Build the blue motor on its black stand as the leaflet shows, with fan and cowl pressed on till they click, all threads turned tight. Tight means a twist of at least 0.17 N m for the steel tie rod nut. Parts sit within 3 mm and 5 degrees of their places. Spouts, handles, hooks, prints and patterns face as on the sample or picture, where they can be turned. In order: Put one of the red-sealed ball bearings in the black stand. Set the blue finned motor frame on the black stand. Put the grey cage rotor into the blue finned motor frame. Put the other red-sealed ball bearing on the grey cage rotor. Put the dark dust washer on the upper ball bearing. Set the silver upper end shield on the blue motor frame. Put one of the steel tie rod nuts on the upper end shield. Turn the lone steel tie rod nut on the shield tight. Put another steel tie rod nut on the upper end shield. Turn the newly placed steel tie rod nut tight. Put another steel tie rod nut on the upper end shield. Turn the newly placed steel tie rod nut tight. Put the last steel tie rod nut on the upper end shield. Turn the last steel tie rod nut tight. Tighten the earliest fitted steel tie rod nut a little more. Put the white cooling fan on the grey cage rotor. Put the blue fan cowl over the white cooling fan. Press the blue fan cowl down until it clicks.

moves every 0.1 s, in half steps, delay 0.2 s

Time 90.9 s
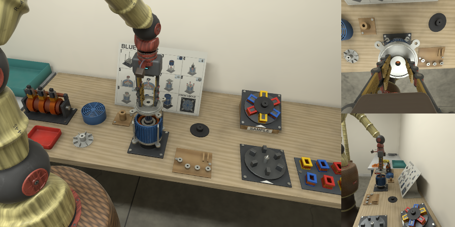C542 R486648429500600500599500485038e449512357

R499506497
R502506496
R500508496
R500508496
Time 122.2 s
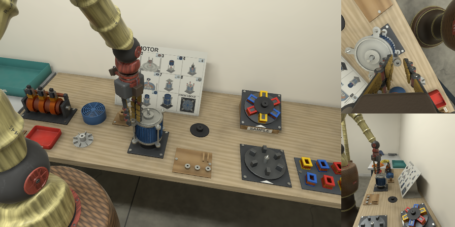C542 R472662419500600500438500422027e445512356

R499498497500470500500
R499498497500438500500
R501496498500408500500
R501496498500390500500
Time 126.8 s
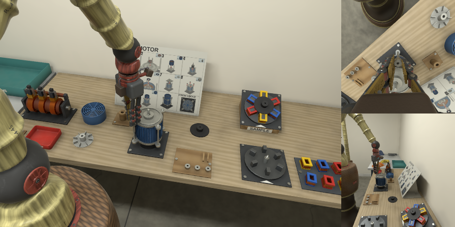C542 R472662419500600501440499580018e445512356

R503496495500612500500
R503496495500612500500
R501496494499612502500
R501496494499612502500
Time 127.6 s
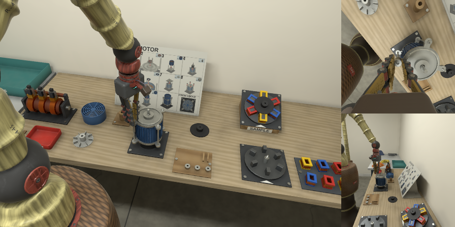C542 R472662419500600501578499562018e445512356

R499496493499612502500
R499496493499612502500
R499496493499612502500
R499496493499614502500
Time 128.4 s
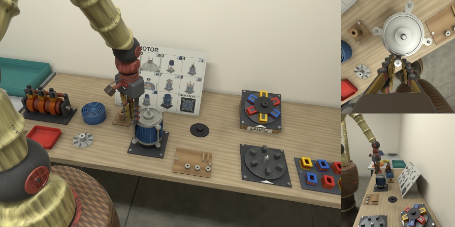C542 R472662419501600500563500422018e445512356

R497496496501610503500
R497496496501598503500
R497496496502582501500
R497496496500550500500
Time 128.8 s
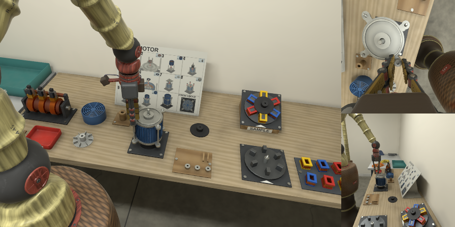C542 R472662419500600500492500400018e445512356

hold
hold
hold
R499496497
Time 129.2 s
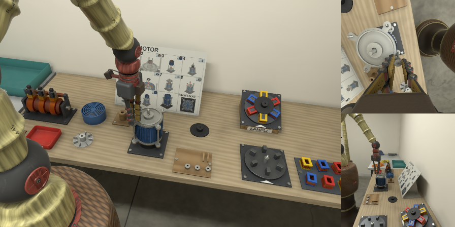C542 R472662419501600500463500407018e445512356

hold
hold
hold
R501498498
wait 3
R501498498500500500510
R501498498500500500509
hold
hold
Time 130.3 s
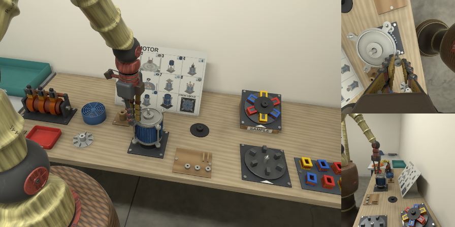C542 R472662419501600500463500407018e445512357

hold
R500496496
R500492496
R497484496502498501500
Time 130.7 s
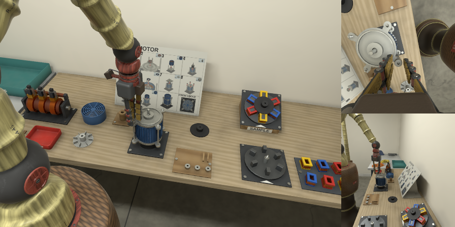C542 R472662419501600500463500407028e445512357

R497470496502492501504
R500448496500474500500
R510430494500454500500
R536424483500434500500
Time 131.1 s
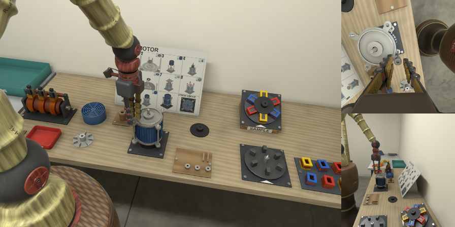C542 R472658419500600500467500406027e444510353

R566434470500418500500
R593460457500410500500
R607486453498408499500
R610500450498410499500
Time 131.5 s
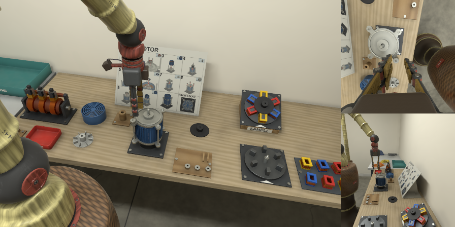C542 R481645415500600501515501401032e444506344

R610504450498408499500
R608512451499408497500
R603528451499408497500
R593552457499408497500
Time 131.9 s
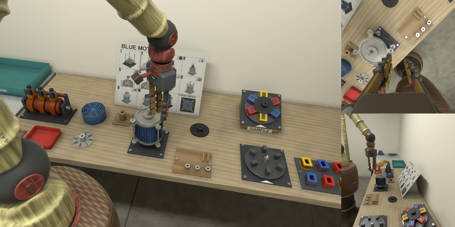C542 R503645406499600501572502430032e452508345

R581574464499408497500
R560596473500408496500
R539606482500410496500
R517608489500414496500
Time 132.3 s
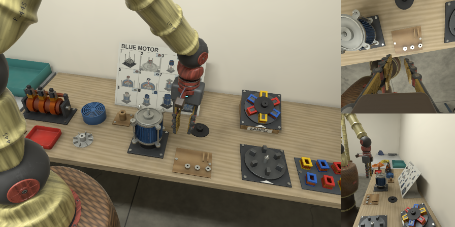C542 R521657398498600501599502487032e466515350

R506598494499424497500
R499584497499444497500
R498564499501466498500
R496542500501484498500
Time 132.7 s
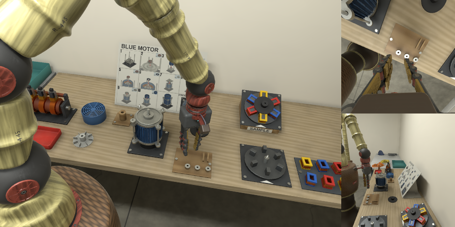C542 R525678396499600500591501542032e477525357

R496524498
R498510499
hold
hold
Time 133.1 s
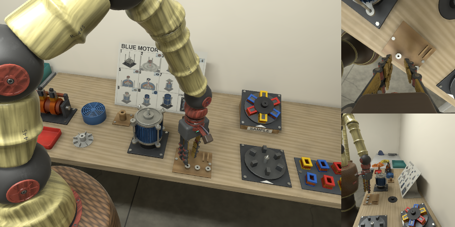C542 R525686396499600500585501552032e480529360

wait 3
R496496500
hold
R496496500
hold
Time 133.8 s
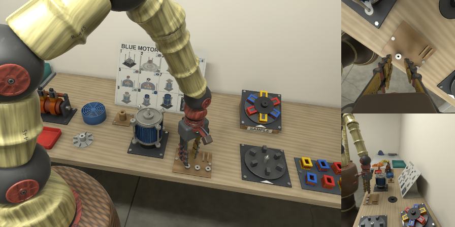C542 R525686396500600500586500552032e480529360

hold
R498506499
R500516500
R500532500
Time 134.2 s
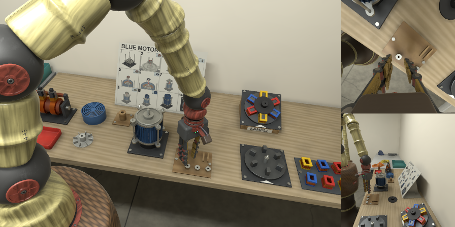C542 R525687396500600500586500552032e480529360

R502542501
R498542499
R498530499
R498518499
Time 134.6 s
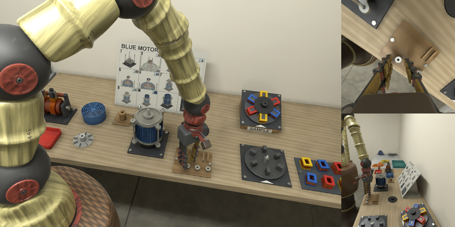C542 R525694397499600500586501552032e483533363

R498512499
hold
hold
hold
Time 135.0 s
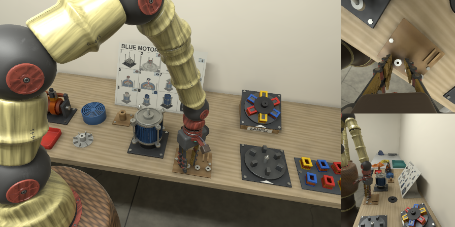C542 R525698397500600500586500552032e486537365

R498498499501500498483
hold
hold
R498496499
hold
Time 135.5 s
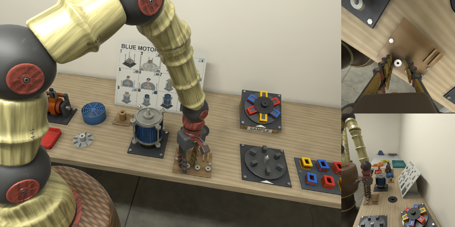C542 R525698397500600500586500552032e486537365

hold
hold
hold
R498496499500500500495
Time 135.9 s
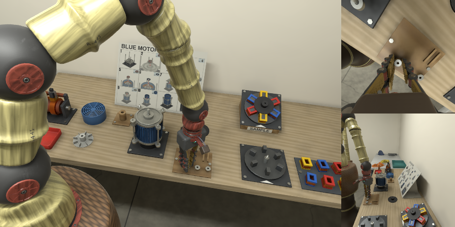C542 R525698397500600500586500552019e486537365

hold
hold
hold
hold
hold
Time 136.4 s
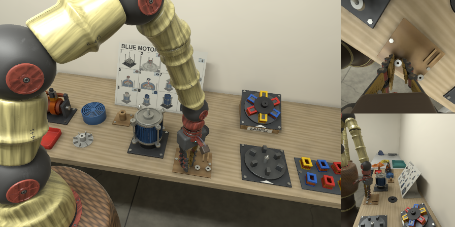C542 R525698397500600500586500552019e486537365

R498488499
R499474497
R499450497500496500500
R498428499500490500500
R498404499500470500500
R498388499499448502500
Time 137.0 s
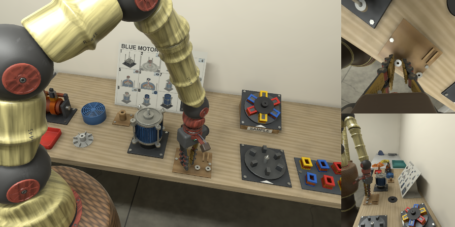C542 R525692397500600500585499553019e482531361

R497380501499432502500
R494380506499428502500
R485386519500426500500
R476394537498426499500
